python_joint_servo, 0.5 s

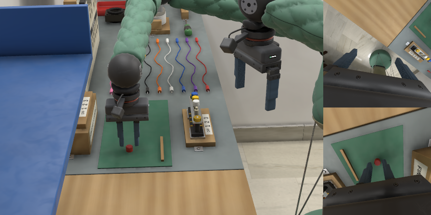R joints 108 30 -109 94 -75 80 -7, 820 -73 32, 0 0 -100, 92 -39 0, 29. L joints 120 52 -92 115 -65 102 -115, 630 226 265, 0 0 -100, 0 -100 0, 110. Torso joints 457. Camera 1232 1107 790, -35 -81 -47, -91 41 -2
right.servo_j([1.889, 0.529, -1.895, 1.649, -1.315, 1.389, -0.118])
right.gripper.move(0.029)
left.servo_j([2.088, 0.916, -1.598, 2.005, -1.126, 1.779, -2.009])
left.gripper.move(0.110)
torso.move(0.457)

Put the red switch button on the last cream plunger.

right.servo_j([1.871, 0.530, -1.901, 1.652, -1.331, 1.373, -0.114])
